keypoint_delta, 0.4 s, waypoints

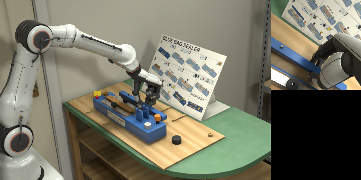R -8 899 1681, -8 99 -6, 79 10 60, 20, tips 21 44 176, 33 86 177, 9 86 177, -14 57 88, -30 57 79. Base. Camera 960, -2 44 90, 100 5 0

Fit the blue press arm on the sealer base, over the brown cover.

R501497499511501510488498493t503525492i498488496m499487494r500501494l500501496 B500500500
